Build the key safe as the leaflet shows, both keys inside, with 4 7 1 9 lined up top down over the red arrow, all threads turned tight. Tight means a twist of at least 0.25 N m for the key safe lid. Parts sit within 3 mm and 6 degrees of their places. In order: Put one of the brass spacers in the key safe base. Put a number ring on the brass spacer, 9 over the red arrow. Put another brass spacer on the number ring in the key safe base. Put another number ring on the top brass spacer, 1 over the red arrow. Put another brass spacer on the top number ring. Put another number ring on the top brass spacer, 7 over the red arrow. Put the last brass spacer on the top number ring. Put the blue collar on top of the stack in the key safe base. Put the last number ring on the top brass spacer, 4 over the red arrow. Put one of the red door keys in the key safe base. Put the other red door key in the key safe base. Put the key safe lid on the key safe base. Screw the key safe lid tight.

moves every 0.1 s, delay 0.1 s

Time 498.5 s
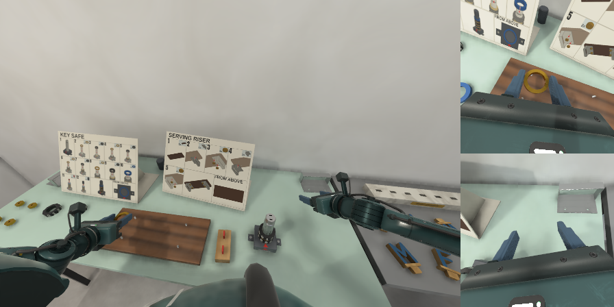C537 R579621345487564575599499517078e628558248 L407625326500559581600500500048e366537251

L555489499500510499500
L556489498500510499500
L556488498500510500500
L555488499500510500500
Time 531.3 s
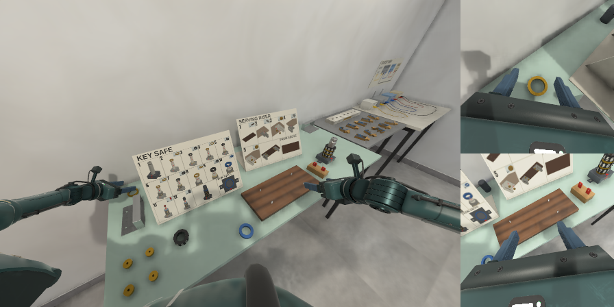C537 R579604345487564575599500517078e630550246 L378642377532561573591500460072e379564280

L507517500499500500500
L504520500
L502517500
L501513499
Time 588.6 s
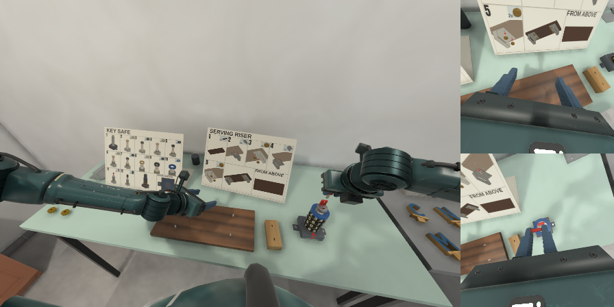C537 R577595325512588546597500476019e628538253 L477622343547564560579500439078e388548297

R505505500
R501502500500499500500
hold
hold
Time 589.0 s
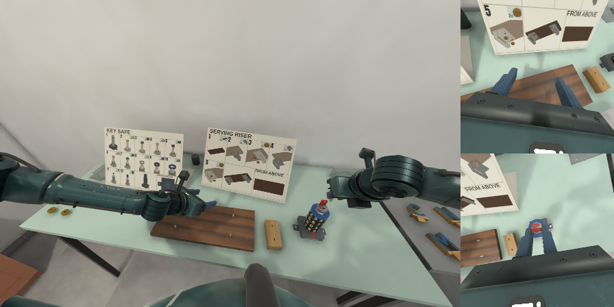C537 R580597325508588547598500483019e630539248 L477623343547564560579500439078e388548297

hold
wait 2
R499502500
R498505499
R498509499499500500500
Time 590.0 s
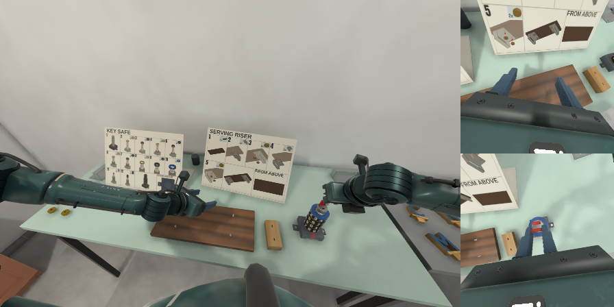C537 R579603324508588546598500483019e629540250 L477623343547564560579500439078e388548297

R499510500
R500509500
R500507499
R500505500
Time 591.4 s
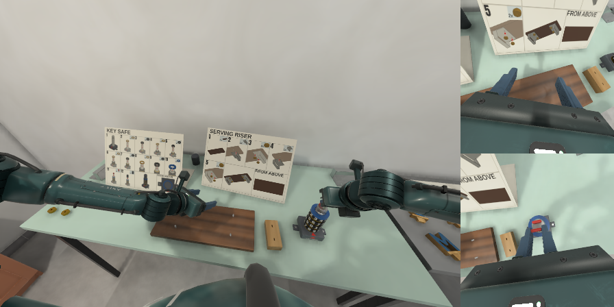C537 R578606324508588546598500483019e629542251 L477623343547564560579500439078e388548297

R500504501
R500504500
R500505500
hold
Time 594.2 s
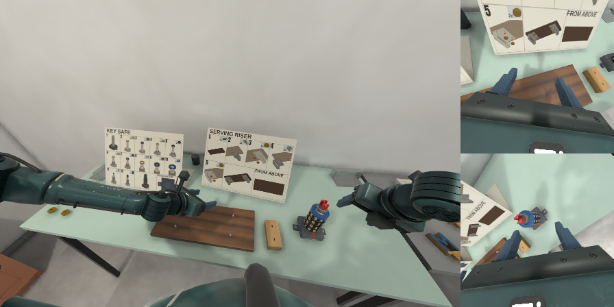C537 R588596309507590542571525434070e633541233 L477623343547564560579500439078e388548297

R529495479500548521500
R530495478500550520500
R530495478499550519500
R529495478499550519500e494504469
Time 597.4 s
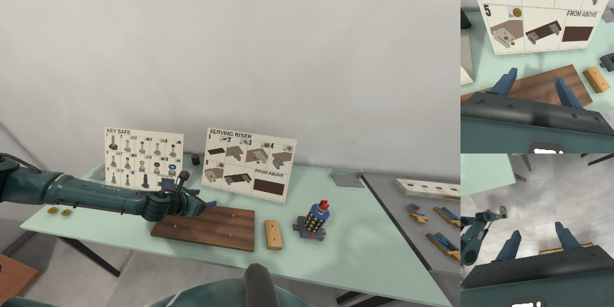C537 R676579242500600499599500484070e626542190 L477623343547564560579500439078e388549297

B500500502
B501501509
B501502518
B501503528
B502504537
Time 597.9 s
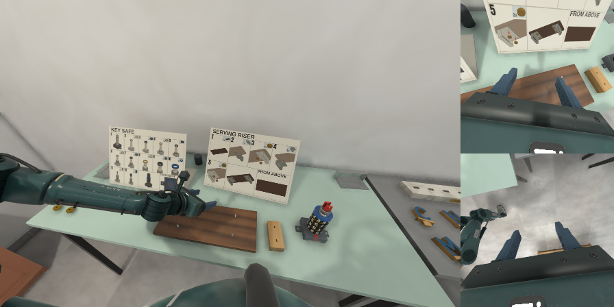C537 R676579242500600499599500484070e626542190 L477623343547564560579500439078e388549297

B503505546
B503506553
B503506561
B503507566
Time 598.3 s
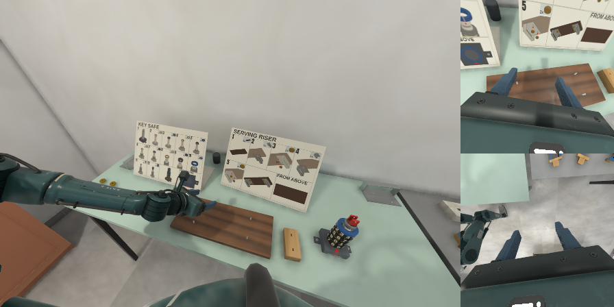C537 R676579242500600499599500484070e626542190 L477623343547564560579500439078e388549297

B504508571
B504508574
B504508578
B504509580
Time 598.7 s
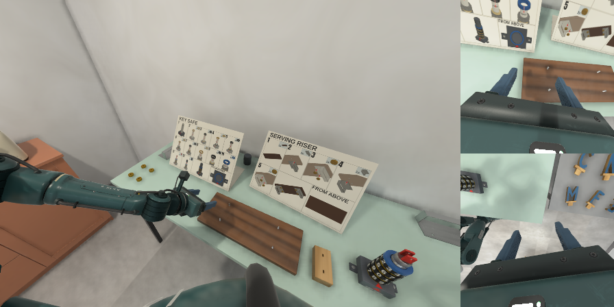C537 R676579242500600499599500484070e626542190 L477623343547564560579500439078e388549296

B504509580
B504509579
B504508577
B504508574
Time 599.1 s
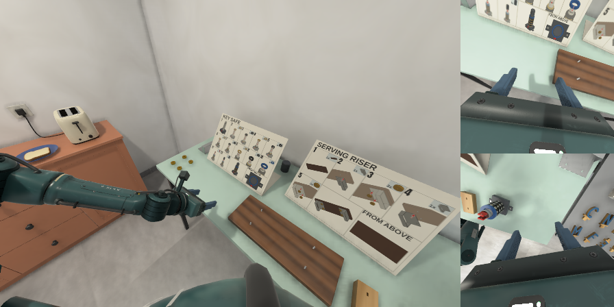C537 R676579242500600499599500484070e626542190 L477623343547564560579499439078e388549296

B504507570
B503507565
B503506558
B503505550
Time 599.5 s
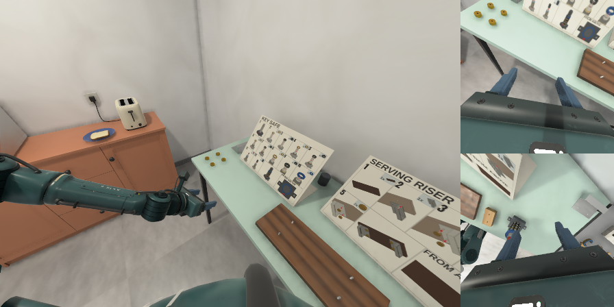C537 R676579242500600499599500484070e626542190 L477623343547564560579499439078e388549296

B502505542
B502504535
B502503526
B501501516
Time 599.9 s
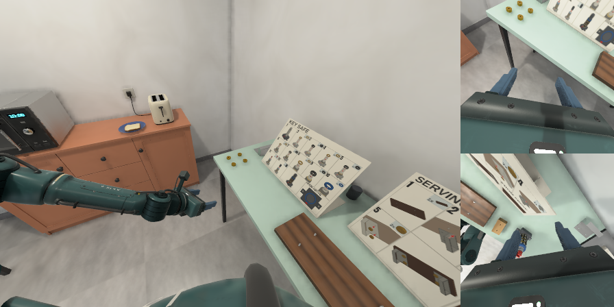C537 R676579242500600499599500484070e626542190 L477623343547564560579499438078e388549297

B500500507
B502499508
B505498519
B509497534
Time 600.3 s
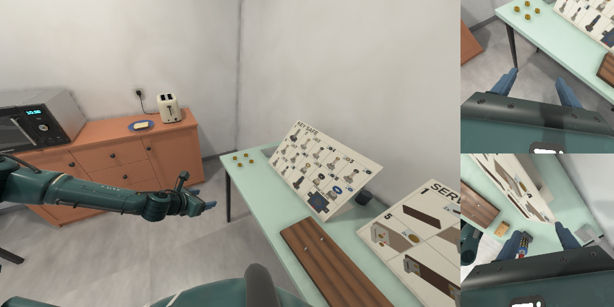C537 R676579242500600499599500484070e626542190 L477623343547564560579500439078e388549297

B512495547
B515494557
B517493565
B519493571
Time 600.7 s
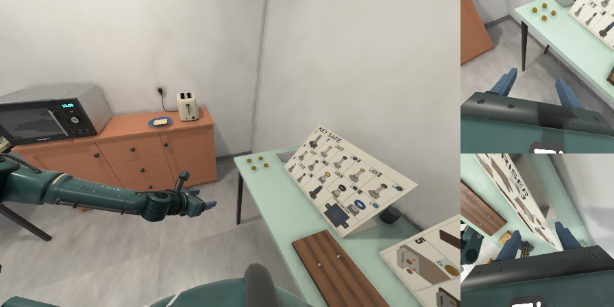C537 R676579242500600499599500484070e626542190 L477623343547564560579500439078e388549297

B520493573
B519493571
B517493567
B516494562
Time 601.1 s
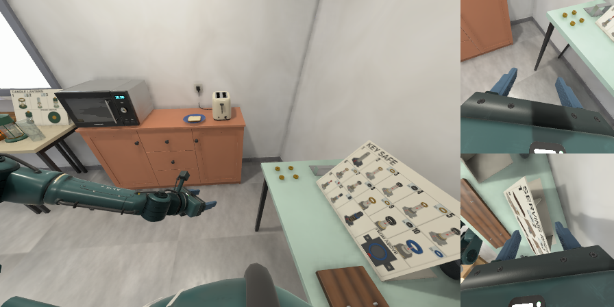C537 R676579242500600499599500484070e626542190 L477623343547564560579500439078e388549296

B514495552
B511496541
B507497528
B503499515
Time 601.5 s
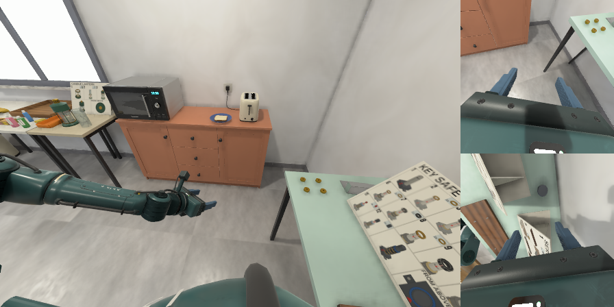C537 R676579242500600499599500484070e626542190 L477623343547564560579499439078e388549296

hold
hold
hold
hold
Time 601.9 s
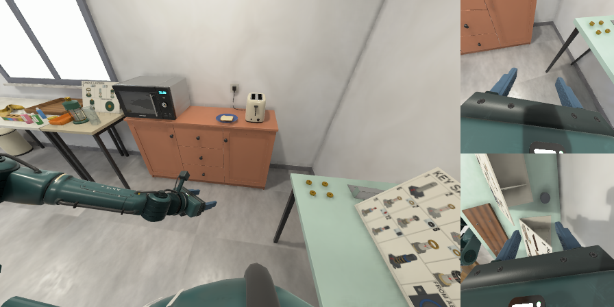C537 R676579242500600499599500484070e626542190 L477623343547564560579500439078e388549297

hold
hold
R505504501
R511510503
R518519505500501500500
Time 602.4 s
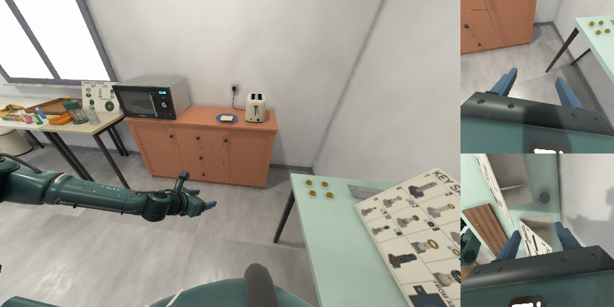C537 R677579242500600499599500484070e626542191 L477623343547564560579500439078e388549297

R523526507501502499500
R521533506
R514538503
R507542501
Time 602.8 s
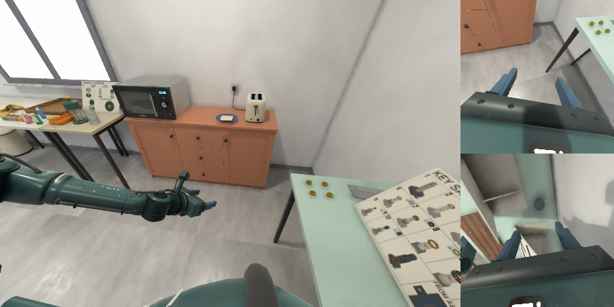C537 R686590244500600500598500482070e629542196 L477623343547564560579500439078e388549297

R502544500
R500545500500500500500
R500544499
R500543499
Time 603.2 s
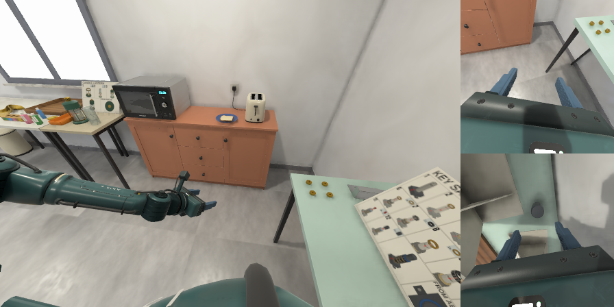C537 R687610245500600500598500482070e630542199 L477623343547564560579500439078e388549297

R499541500
R500537499
R500530499
R500521500
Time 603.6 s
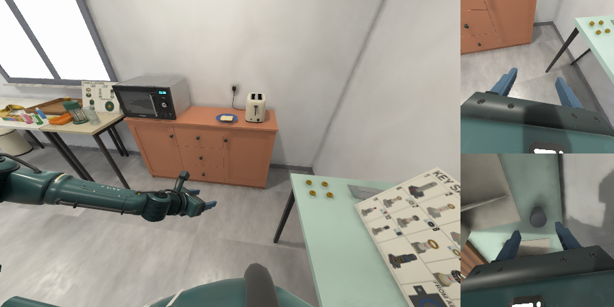C537 R687628245500600500598500481070e632543205 L477623343547564560579500439078e388549297

R500513500
hold
R500501500
hold
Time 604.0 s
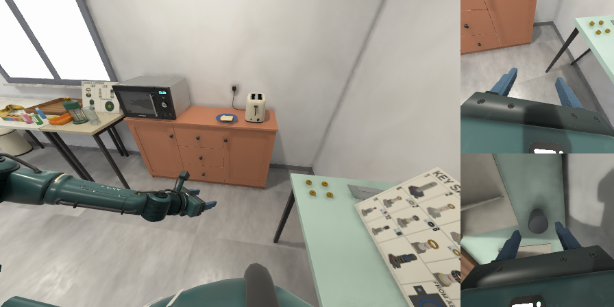C537 R687634245500600500598500481070e632543209 L477623343547564560579500439078e388549297

hold
hold
R500507500500499500500
R501515500
R501520500
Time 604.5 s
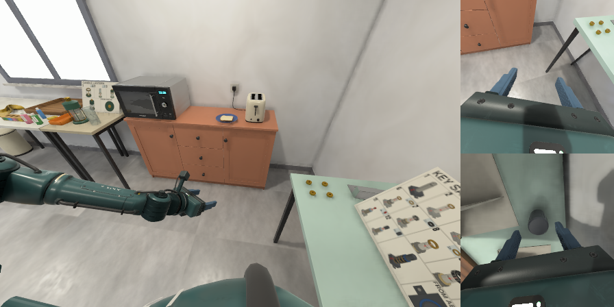C537 R688636245500600500598500482070e633543210 L477623343547564560579500439078e388549297

R500520500
R500517499
R500512499
R500506500
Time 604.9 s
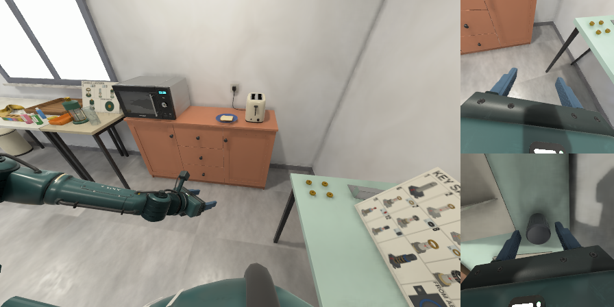C537 R688644245501600500598499482070e633545217 L477623343547564560579500439078e388549297

hold
hold
R500500500501500501460
R500500500501500501460
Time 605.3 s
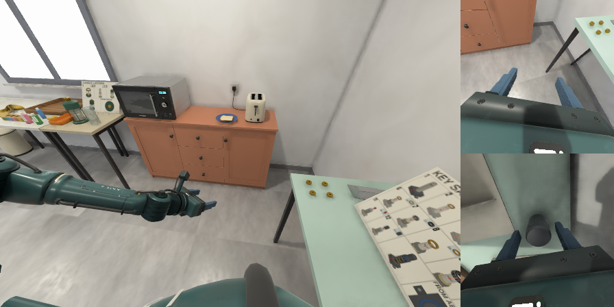C537 R688645245500600500598500482069e634546218 L477623343547564560579500439078e388549297

R500500499500500500460
R499500500500500500460
R499500500500500500460
R500500500500500500490
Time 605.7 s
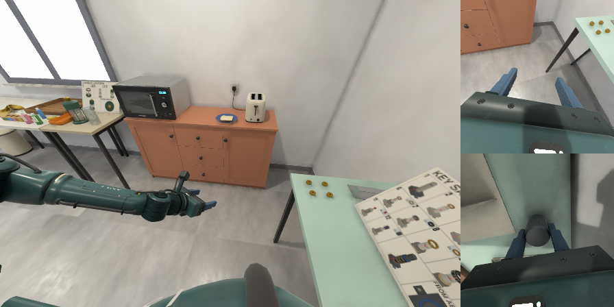C537 R688645245500600501598500482045e634546218 L477623343547564560579500439078e388549297

R500500500500500500490
R500500500500500500490
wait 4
R500496500
R500489500
R500478500
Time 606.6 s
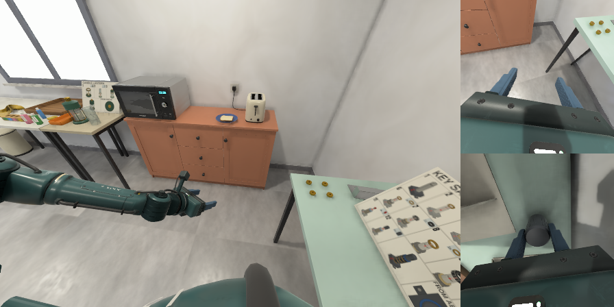C537 R688645245500600501598500482045e633546218 L477623343547564560579500439078e388549297

R500467501
R501459500
R500455500
R500452500
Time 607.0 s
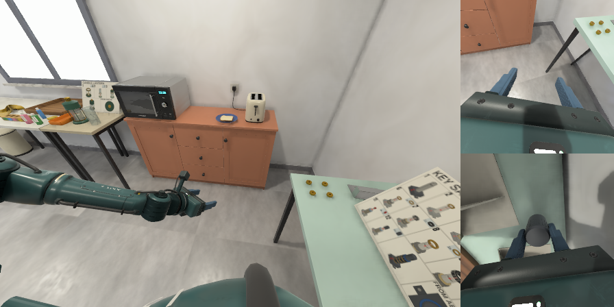C537 R688632245500600501598500482045e632543207 L477623343547564560579500439078e388549297

R500452500
R500452500499500500500
R499451501
R499452501
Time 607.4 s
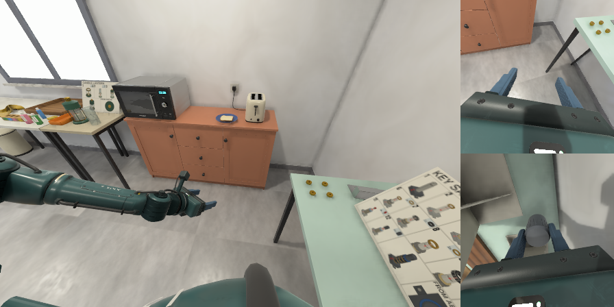C537 R688610244500600500598500483045e630541199 L477623343547564560579500439078e388549297

R498453500
R494456499500492501500
R490460498500481501500
R485464496500469501500
